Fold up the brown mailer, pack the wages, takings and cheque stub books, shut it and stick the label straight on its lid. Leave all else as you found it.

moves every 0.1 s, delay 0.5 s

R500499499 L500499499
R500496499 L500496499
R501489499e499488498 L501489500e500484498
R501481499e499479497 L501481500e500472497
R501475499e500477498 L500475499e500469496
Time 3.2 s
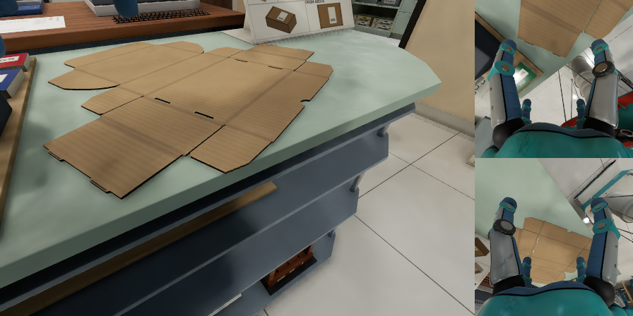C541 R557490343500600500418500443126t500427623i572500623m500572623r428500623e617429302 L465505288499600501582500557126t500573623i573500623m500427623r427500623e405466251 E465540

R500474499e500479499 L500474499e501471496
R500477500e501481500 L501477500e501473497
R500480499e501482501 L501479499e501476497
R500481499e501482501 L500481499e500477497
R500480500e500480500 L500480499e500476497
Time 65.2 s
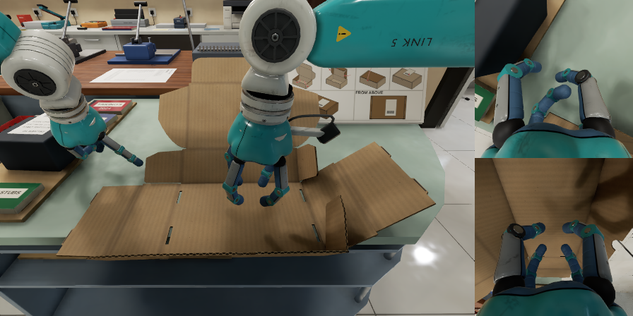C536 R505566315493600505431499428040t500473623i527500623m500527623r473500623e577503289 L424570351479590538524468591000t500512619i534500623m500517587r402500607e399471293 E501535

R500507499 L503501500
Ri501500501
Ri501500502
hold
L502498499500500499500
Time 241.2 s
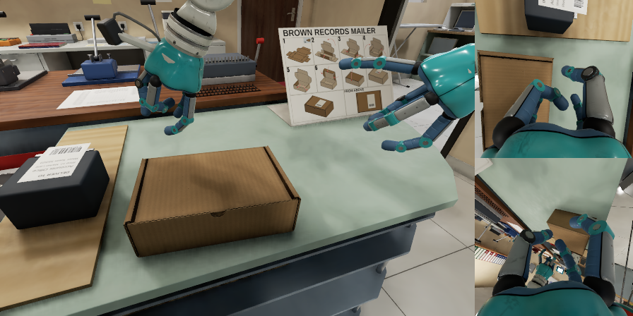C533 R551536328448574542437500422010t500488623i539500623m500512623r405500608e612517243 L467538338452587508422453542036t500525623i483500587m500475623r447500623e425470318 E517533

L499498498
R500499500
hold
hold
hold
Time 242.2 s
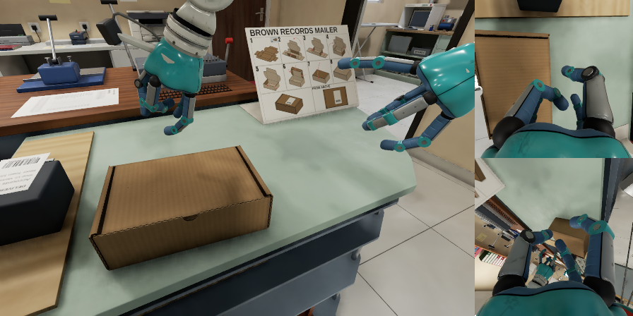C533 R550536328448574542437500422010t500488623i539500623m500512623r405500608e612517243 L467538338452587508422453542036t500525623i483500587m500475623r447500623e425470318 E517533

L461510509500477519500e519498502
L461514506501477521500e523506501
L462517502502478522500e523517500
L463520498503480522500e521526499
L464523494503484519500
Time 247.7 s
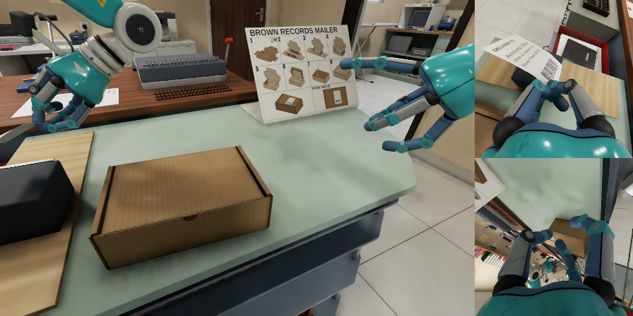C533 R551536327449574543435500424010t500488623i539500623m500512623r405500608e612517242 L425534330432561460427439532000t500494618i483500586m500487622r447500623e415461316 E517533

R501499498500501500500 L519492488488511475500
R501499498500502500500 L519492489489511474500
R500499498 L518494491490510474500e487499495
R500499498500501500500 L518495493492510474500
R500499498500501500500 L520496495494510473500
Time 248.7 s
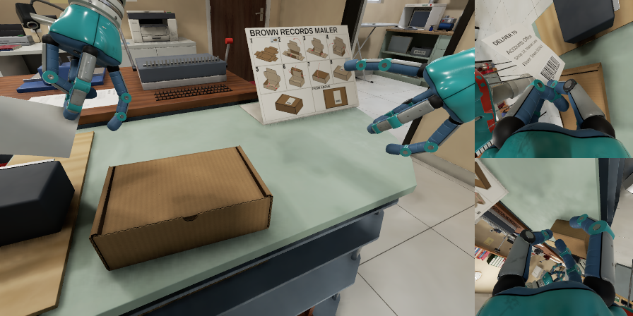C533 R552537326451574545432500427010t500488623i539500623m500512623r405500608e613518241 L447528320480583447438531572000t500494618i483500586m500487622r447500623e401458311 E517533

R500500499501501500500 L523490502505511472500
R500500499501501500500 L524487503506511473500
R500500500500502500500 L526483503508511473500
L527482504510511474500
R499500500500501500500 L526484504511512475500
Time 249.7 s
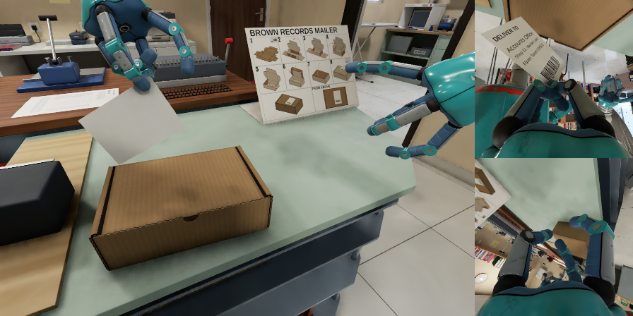C533 R552538326453574548428500431010t500488623i539500623m500512623r405500608e612519240 L477518323546577455527536589000t500494618i483500586m500487622r447500623e392467308 E517533

R500500501 L529500497516511477500
R499500501 L530502495517511477500
R499500501 L531505494517511477500
R499500501 L531509492517510477500
R499500501 L530514490517509478500
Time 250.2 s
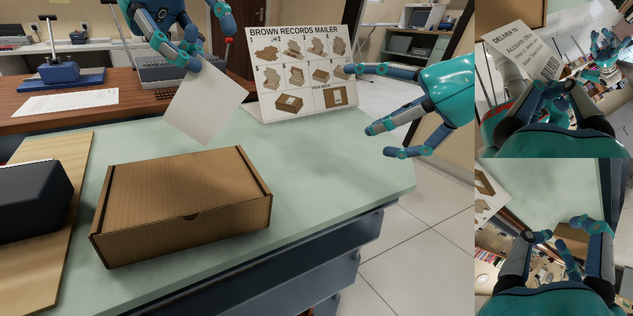C533 R552538327454574549427500432010t500488623i539500623m500512623r405500608e612519240 L492514324566564460553498585000t500494618i483500586m500487622r447500623e394474309 E517533

R499499501 L530520488518509479500
R499499501 L529531487518508479500
R499500501 L526537488516507481500
L515525492510504488500
L504508496
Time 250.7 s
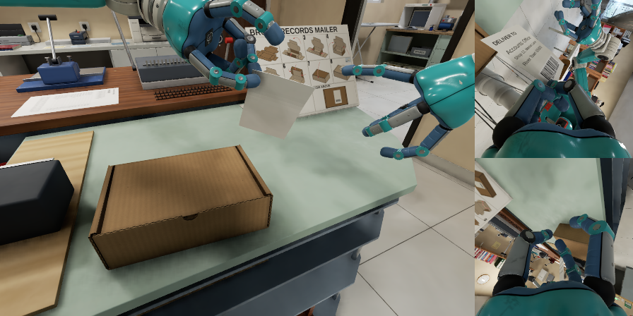C533 R552539328454574549427500432010t500488623i539500623m500512623r405500608e611520241 L512520320583542462556444561000t500494618i483500586m500487622r447500623e401492309 E517533

hold
hold
hold
hold
L500498499
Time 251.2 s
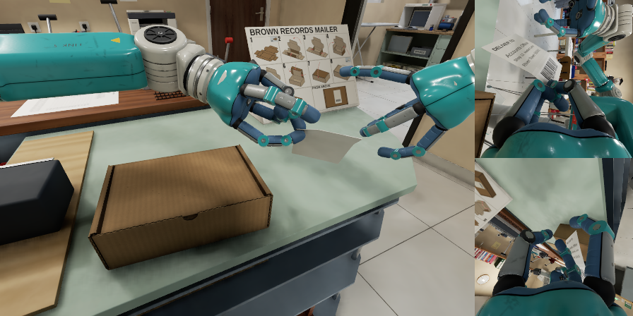C533 R551540329454574549427500432010t500488623i539500623m500512623r405500608e611520241 L521532316588530462545423544000t500494618i483500586m500487622r447500623e409511304 E517533

hold
hold
L499498499 B500500501
B500500508
B499500521
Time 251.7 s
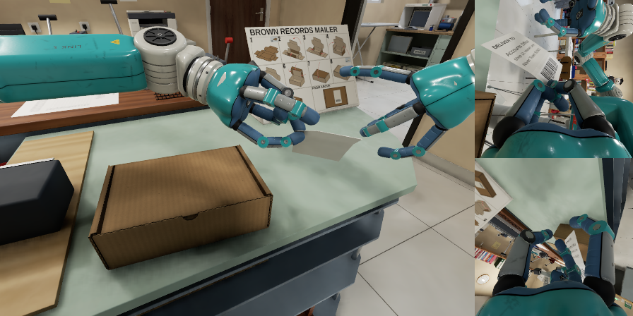C533 R551540329454574549427500432010t500488623i539500623m500512623r405500608e611520241 L521532316588530462546423544000t500494618i483500586m500487622r447500623e409511304 E517533

R499498500 B498500537
R498498499 B498501549
R498499500 L499499500 B498503559
B497505566
L499499500 B497506570
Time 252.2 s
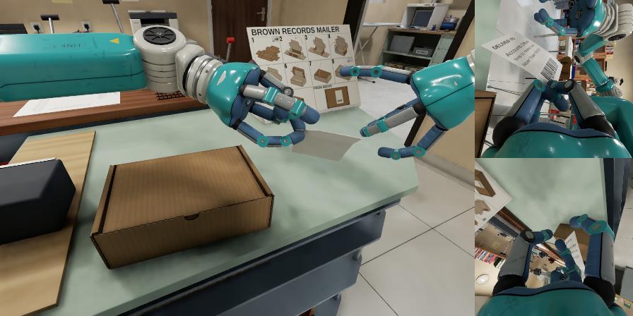C533 R551540328454574549427500432010t500488623i539500623m500512623r405500608e611520240 L521532316588530462546423545000t500494618i483500586m500487622r447500623e410511305 E517533

B497509570
R500499501 B497511568
B497513561
B497516548
B496518535
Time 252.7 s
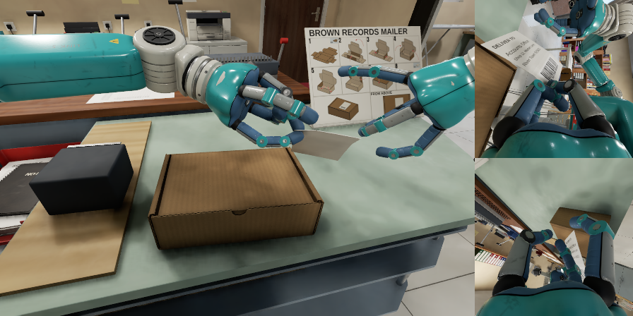C533 R551540329454574549427500432010t500488623i539500623m500512623r405500608e611520242 L520531316588530462546423544000t500494618i483500586m500487622r447500623e409511304 E517533

B496520520
R501498498
L500498498
hold
hold
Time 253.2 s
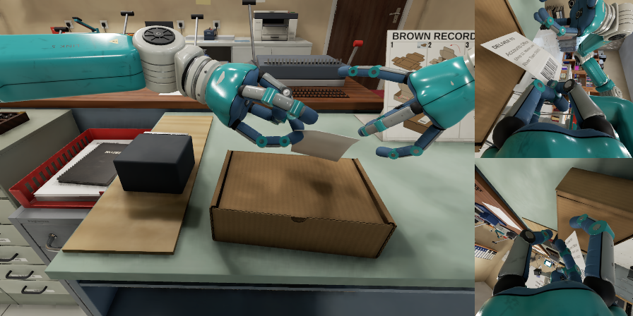C533 R551540329454574549427500432010t500488623i539500623m500512623r405500608e610520242 L520532316588530462546423545000t500494618i483500586m500487622r447500623e409511304 E517533

R500499499
hold
hold
R499499500500499500500 L500500500500499500500 B500500500
R495499501500495500500 L500506503500494498500
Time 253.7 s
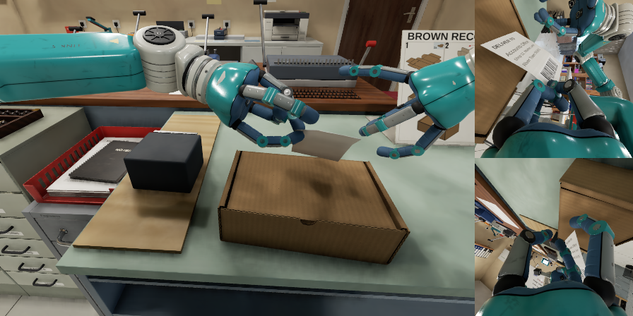C533 R551539329454574549427500432010t500488623i539500623m500512623r405500608e611519241 L520532316588530462546423545000t500494618i483500586m500487622r447500623e409511304 E517533

R491501504500490501500 L501512508499489497500
R486499503501487501500 L497512504499489497500
R484499503502486501500 L497510502500491498500
R486501505501487501500 L500511503500495499500
R487502505500488500500 L501510500499499500500
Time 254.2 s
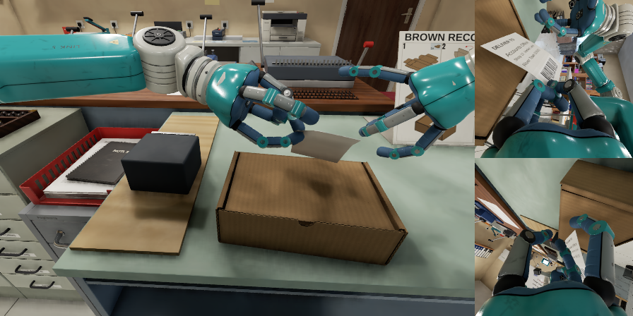C534 R550540329452574547429499429010t500488623i539500623m500512623r405500608e610519242 L521533316589529465543423546000t500494618i483500586m500487622r447500623e408512302 E517533

R486501503501488500500 L500508496498500500500
R485502502501487501500 L500508494498500500500
R485503503501487501500 L500508495498501500500
R482505504500488501500 L500509496497501501500
R477507502500489500500 L500508496497500501500
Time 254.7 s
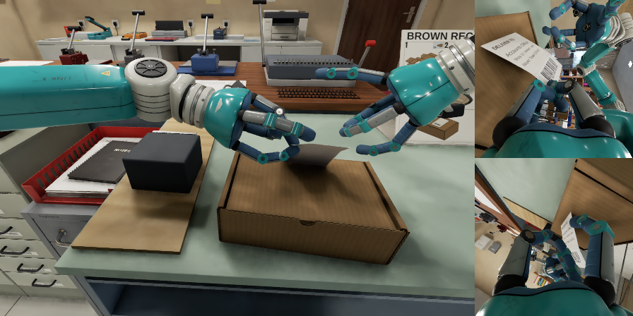C533 R542541331441573534449499414010t500488623i539500623m500512623r405500608e606517248 L520540319594526477534422553000t500494618i483500586m500487622r447500623e406517298 E517533

R474509500501491500500 L499507495497500500500
R482511499501495500500 L499504497
R494512497
R500511497 L500499499
R500509499500500500500
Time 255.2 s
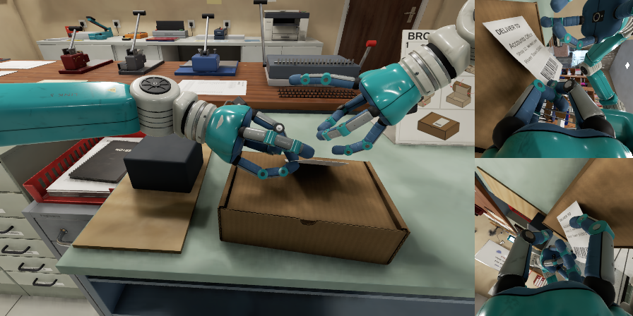C533 R531545333433572519472500404010t500488623i539500623m500512623r405500608e598515256 L521545316593525475535425556000t500494618i483500586m500487622r447500623e407521297 E517533

R500507500
R500506499
R500505499i504500501
Ri509500502
R499503499i512500502
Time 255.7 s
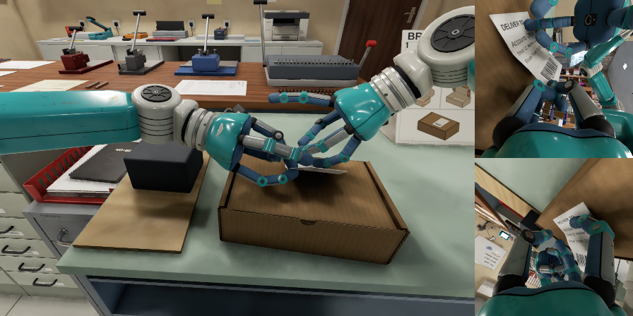C533 R528551332433572517475500403010t500488623i538500623m500512623r405500608e594517256 L520547316594525474535426557000t500494618i483500586m500487622r447500623e408522296 E517533

Ri515500501
Ri517500501
R500505499i519500500
R500507499
R500509499
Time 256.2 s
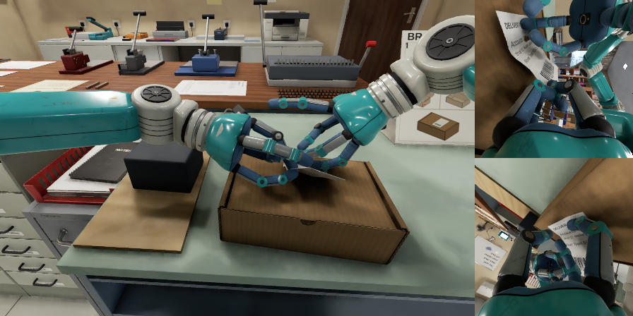C533 R528552332433572517475500403010t500488623i535500622m500512623r405500608e594517256 L520547316593525474535426557000t500494618i483500586m500487622r447500623e408522296 E517533

R500510499
R500512499
R500513499i519500501
Ri519500501
Ri519500501
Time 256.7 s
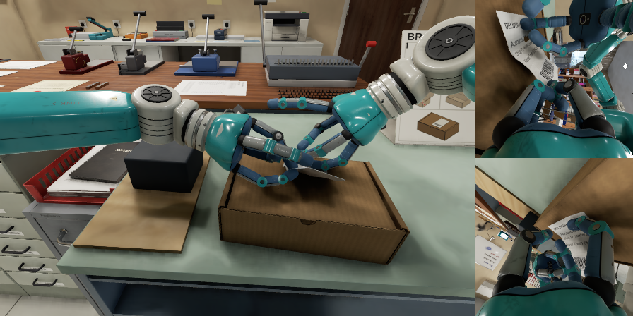C533 R528552333433572518475501403010t500488623i535500621m500512623r405500608e594517257 L520547316594525475535426557000t500494618i483500586m500487622r447500623e408522296 E517533

Ri519500501
Ri519500501
Ri519500501 Lt500493494m500503497
Lt500511500m500492499
Ri519500501 Lm500492499
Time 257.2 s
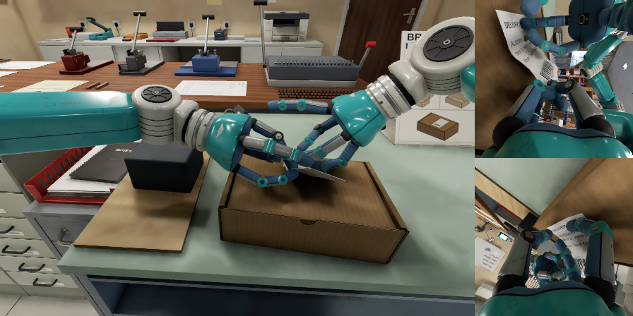C533 R528552333434573518475501403010t500488623i533500620m500512623r405500608e593517257 L520547316594525475535426557000t500494618i483500586m500487622r447500623e408522296 E517533

Lt500512500m500492499
Ri519500501 Lt500506502m500493499
Lt500501502m500497500
Lt500498502m500502501
Lm500508501
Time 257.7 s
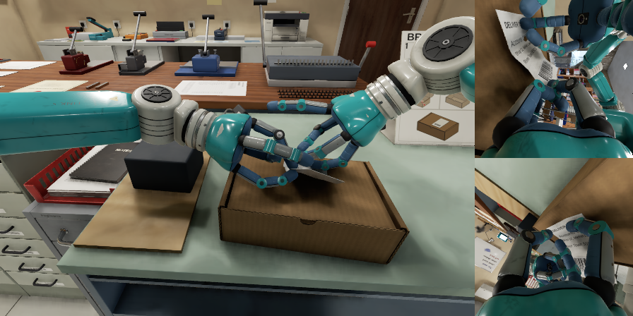C533 R528552333434573518475501403010t500488623i533500620m500512623r405500608e593517257 L520547316594525475535426557006t500501617i483500587m500482621r447500623e408522296 E517533

Lt500498500m500508501
Lm500508501
Lm500509500
Lm500506499
Lm500502497
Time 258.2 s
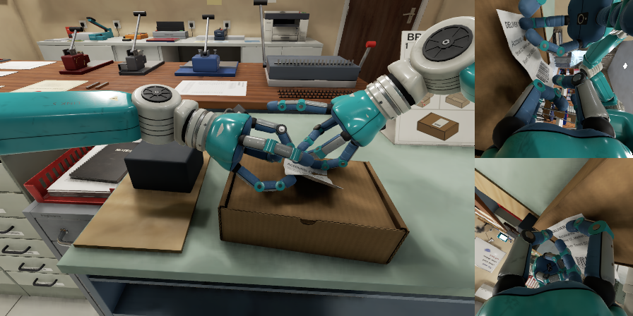C533 R528552333434573518475501403010t500488623i533500620m500512623r405500608e593517257 L520546316594524474535426557013t500505620i483500587m500479622r447500623e408522296 E517533

Lm500492499
Lm500492499
L501500502m500492499
L501500503m500491499
Lm500492501
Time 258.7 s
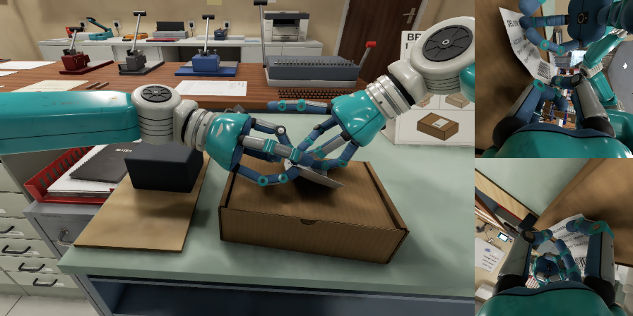C533 R528552333434573518475501403010t500488623i533500620m500512623r405500608e593517257 L520546316593525474535426557001t500504620i483500587m500489621r447500623e408522296 E517533

Lm500495503
Lm500504502
Lm500508501
Lm500508501
L500500500m500509500
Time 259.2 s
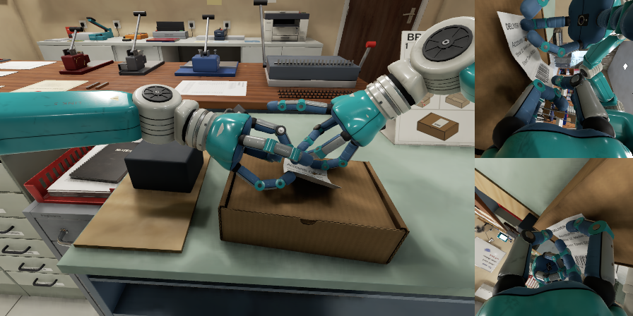C533 R528552333434573518475501403010t500488623i533500620m500512623r405500608e593517257 L521547317594525474535426557015t500504620i483500587m500476621r447500623e408522296 E517533

L499500496m500510499
L498500491m500508497
L498499489m500501497
L498498487m500492499
Ri518500501 L497498485m500492499
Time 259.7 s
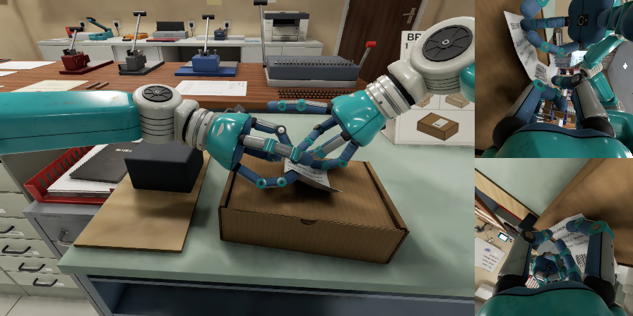C533 R528552333434573518475501403010t500488623i533500620m500512623r405500608e593517257 L520547316594525474535426557006t500504620i483500587m500485623r447500623e408522296 E517533

L496499488t500504502m500492501
L499500493t500508503m500498502
Lt500509503m500501502
Lt500508501m500503501
L500499501t500505501
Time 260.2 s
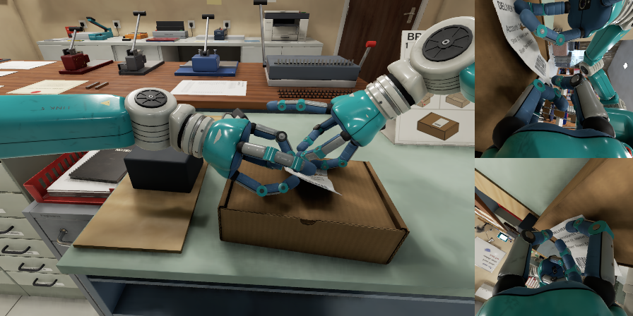C533 R528553333434573518475501403010t500488623i532500620m500512623r405500608e593517257 L520547310594525475535426557007t500504620i483500587m500483621r447500623e405522295 E517533

hold
Lm500491500
Lt500501500m500488501
Lm500481504
Lm500481503
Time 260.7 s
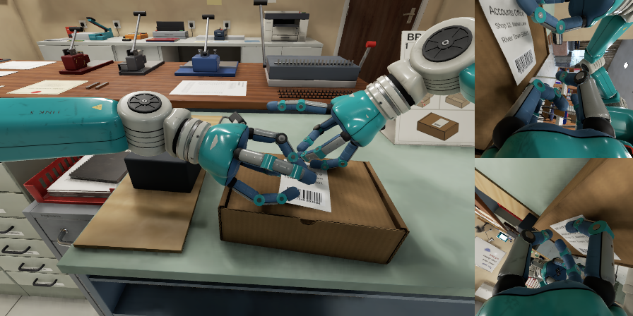C533 R528553333434573518475501403010t500488623i532500619m500512623r405500608e593517257 L519547308594525474535426557019t500515623i483500587m500482623r447500623e404522294 E517533

Lm500481502
Lm500480500
Lm500480499
Lm500480497
Lm500484497
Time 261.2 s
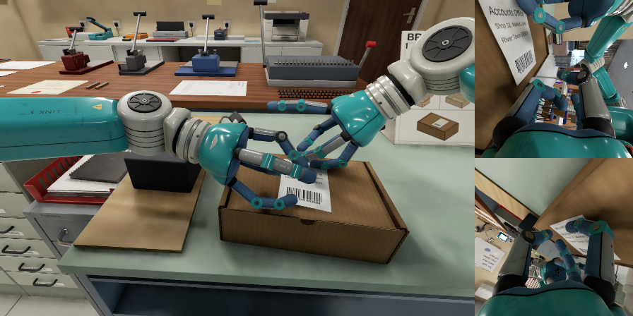C533 R528553333434573518475501403010t500488623i532500619m500512623r405500608e593517257 L519547308594525474535426557037t500516623i483500587m500465626r447500623e404522294 E517533

Lm500489497
Lm500494499
hold
hold
R500509499 L499492500507500501500
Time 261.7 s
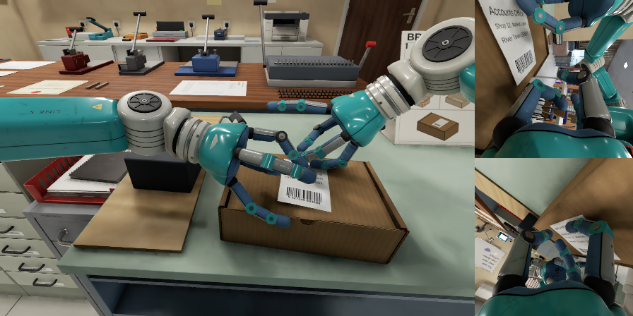C533 R528553333434573518475501403010t500488623i532500619m500512623r405500608e593517257 L519547308594525474535426557066t500516623i483500587m500437625r447500623e404522294 E517533

R500508499 L497484500513500501500
R500507498 L495481505515500500500
R500506498 L495483513515500500500
R501505498 L497491525511500500500
R501504498i516500501 L500499530505500500500
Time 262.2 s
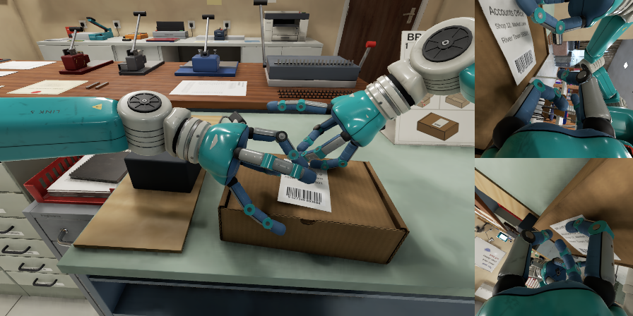C533 R528552333434573518475501403010t500488623i532500619m500512623r405500608e593517257 L519545308593526476536424554072t500516623i483500587m500431623r447500623e403520295 E517533

R501503498i515500502 L501504520
R502502498i513500502 L500506507501500500500
R502502498i511500502 L500507500
R502501498i510500502 L500506499
R502501498499501501500i508500502
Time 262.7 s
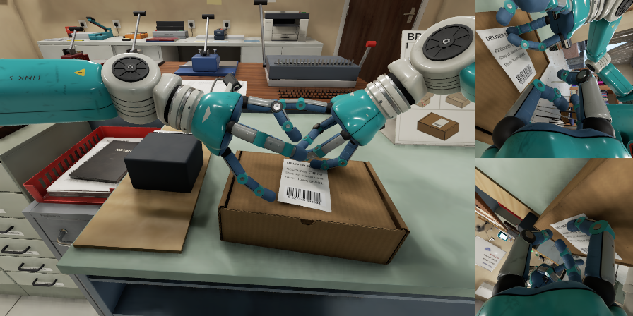C533 R528552333434573518475501403010t500488623i535500620m500512623r405500608e593517257 L517540318593531482536414536072t500516623i483500587m500431623r447500623e402515298 E517533

Ri508500502
Ri507500502 L500499499
Ri508500502
Ri509500502
Ri511500502
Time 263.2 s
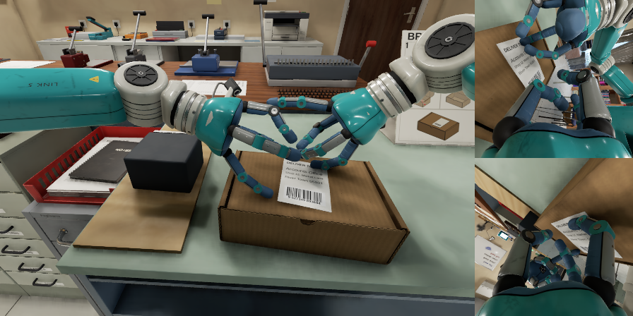C533 R528551332433572518475500403010t500488623i537500621m500512623r405500608e594517256 L517543320593531482536414535072t500516623i483500587m500431623r447500623e403517297 E517533

Ri512500502 L500499499
Ri514500501 L500499498
Ri516500501
Ri518500500
Ri519500500
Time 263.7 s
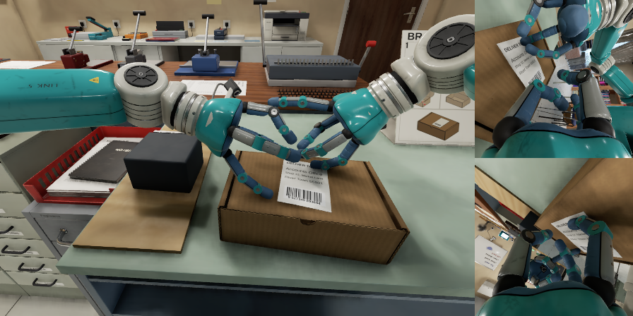C533 R528551332433572518475500403010t500488623i536500622m500512623r405500608e594517256 L517543319593531482536414535072t500516623i483500587m500431623r447500623e403517297 E517533

Ri519500500
Ri519500500
L502499500
L503500500
L504500499
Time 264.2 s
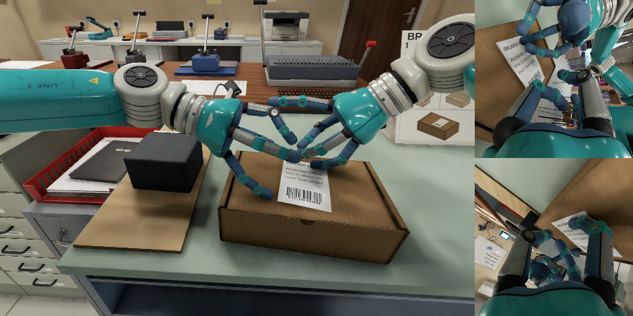C533 R528551332433572518475500403010t500488623i538500623m500512623r405500608e594517256 L517543319593531482536414535072t500516623i483500587m500431624r447500623e403517297 E517533

L503500499m500498499
L503500499
L503500499m500496498
L503499499m500495498
L503499499m500493497
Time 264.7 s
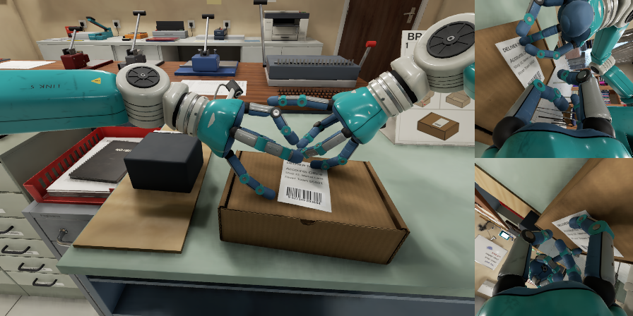C533 R528551332433572518475500403010t500488623i539500623m500512623r405500608e594517256 L518543319593531482536414535071t500516623i483500587m500432624r447500623e404517298 E517533

L503500499m500493498
L503500499
L503500499
L503501499m500495499
R500499500500500500500 L500500499500500500500m500496499
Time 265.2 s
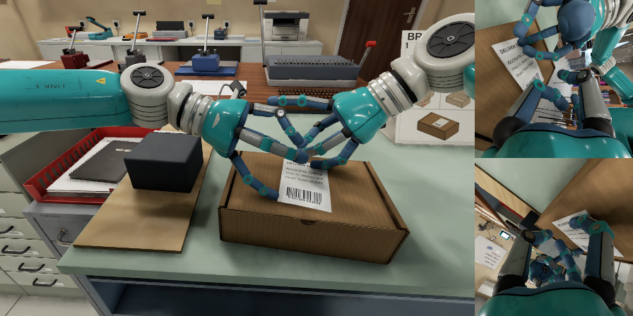C533 R528551332433572518475500403010t500488623i539500623m500512623r405500608e594517256 L520543319593531482536414535072t500516623i483500587m500431623r447500623e405517298 E517533

Lm500498500
Ri516500500 Lm500498499
Ri512500500
Ri509500501 Lm500498498
Ri506500502 Lm500498498
